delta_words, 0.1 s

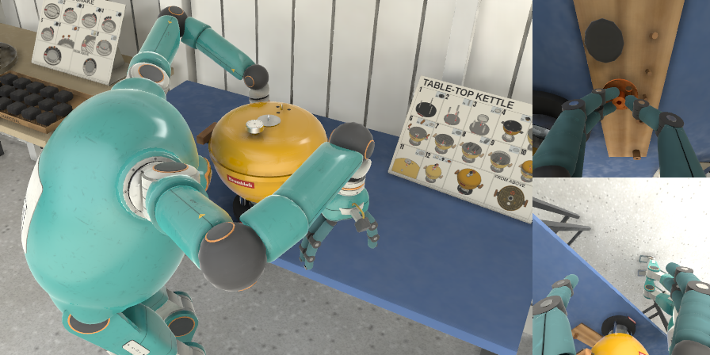R 135 734 817, -1 100 0, -93 -1 -36, 122, tips 0 -70 146, 12 69 146, -12 69 147. L -1 929 1483, 13 99 -9, 58 0 82, 8, tips 0 13 145, 12 -11 146, -12 -14 147. Base. Camera 987, 0 57 82, 100 1 0

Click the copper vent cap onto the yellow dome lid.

R right 0 close 1t500499499i500500500m500499500 L up 44 away 17 close 8t500487495i500509497m500512496 B500500500
